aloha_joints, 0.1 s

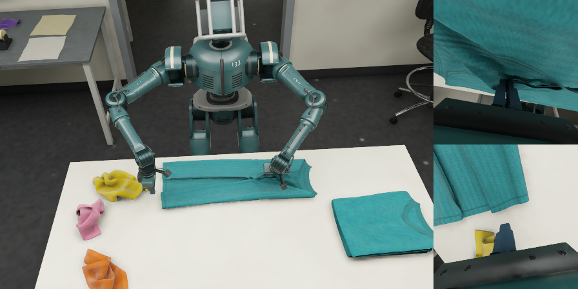R joints 84 50 -99 81 -91 77 -59, 521 -323 857, -1 0 -100, 100 0 -1, 0. L joints 86 33 -113 76 114 -89 38, 422 208 827, -53 -1 -85, 0 -100 1, 5. Torso joints 383. Base. Camera 1667 -27 2281, -70 -1 -71, 3 100 -4
[1.498, 0.572, -1.970, 1.322, 1.997, -1.550, 0.662, 0.04, 1.475, 0.880, -1.725, 1.409, -1.590, 1.342, -1.035, 0.00, 0.383, 0.000, 0.000, 0.000]

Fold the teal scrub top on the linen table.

[1.532, 0.567, -1.989, 1.327, 2.013, -1.554, 0.668, 0.00, 1.480, 0.882, -1.723, 1.412, -1.588, 1.348, -1.034, 0.00, 0.380, 0.000, 0.000, 0.000]
